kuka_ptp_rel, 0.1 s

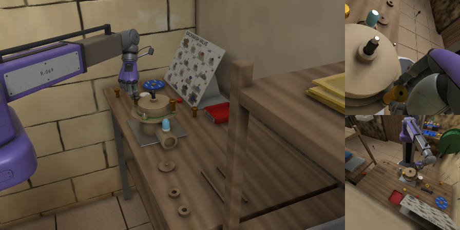R joints -28 86 188 -15 -115 152, 597 228 146, 5 7 -100, -60 -80 -9, 19, tips 15 29 122, 24 64 123, 7 62 123, -8 28 64, -17 31 56. Torso joints 702. Base. Camera 89 -831 694, 48 73 -49, 83 -56 -4

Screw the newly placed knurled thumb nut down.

PTP_REL {A1 -0.02, A2 0.00, A3 0.1, A4 -0.15, A5 0.05, A6 -0.21}
GRIP(3.9)
SET_thumb({thumb_x -1.0, thumb_y -7.6, thumb_z 2.8})
SET_index({index_x 0.5, index_y 4.2, index_z 1.3})
SET_middle({middle_x 0.3, middle_y 4.2, middle_z 1.6})
